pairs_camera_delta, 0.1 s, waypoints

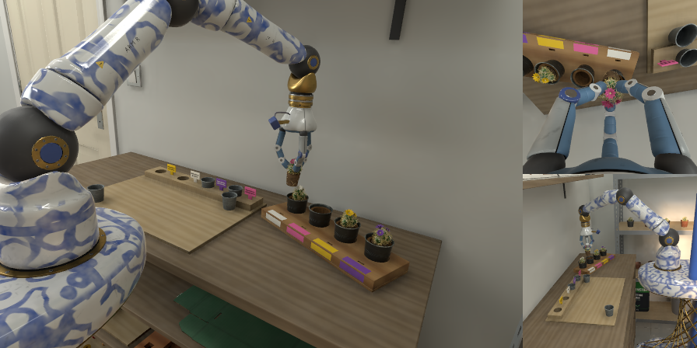R 86 -25 864, -6 95 32, -26 -32 91, 17, tips 0 -14 147, 15 9 146, -16 10 147. Base. Camera 435, 5 -94 -33

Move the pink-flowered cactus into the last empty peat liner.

position x=+69 y=+32 z=-20 rotation rx=+0.4 ry=-4.6 rz=-1.9 grip=-15 thumb thumb_x=+0 thumb_y=+5 thumb_z=-2 index index_x=-4 index_y=-2 index_z=-2 middle middle_x=+6 middle_y=-5 middle_z=-3 | base forward=+1 left=-1 turn_left=+0.0
